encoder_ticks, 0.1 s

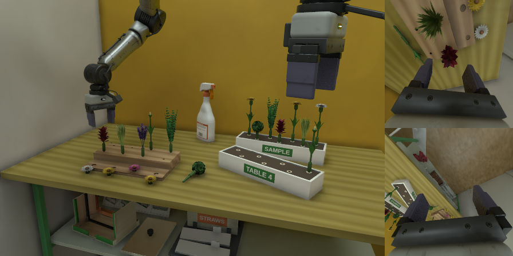R joints 76 -3 -99 50 -96 75 -125, 605 57 387, 0 0 -100, 0 -100 0, 94. L joints -50 41 -62 107 -36 -56 79, -188 203 160, 0 0 -100, -15 -99 0, 65. Torso joints 722. Base. Camera 753 -421 454, -60 74 -28, 78 63 1
2913,2013,927,2620,955,2904,628,94,1476,2516,1345,3267,1643,1413,2952,65,722,0,0,2048

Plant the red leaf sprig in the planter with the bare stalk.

2913,2013,927,2620,955,2904,628,94,1487,2508,1347,3248,1651,1424,2949,65,722,0,0,2048
